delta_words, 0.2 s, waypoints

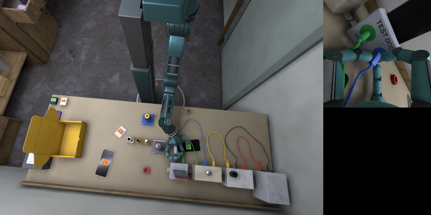R 95 1031 -16, 0 23 -97, -87 -48 -11, 24, tips 0 -20 136, 17 10 137, -17 10 137. Base. Camera 1072, 1 95 30, 100 -1 0

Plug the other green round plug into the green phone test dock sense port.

R right 0 tipaway 0 close 9t500505500i496497500m504497500 B500500500
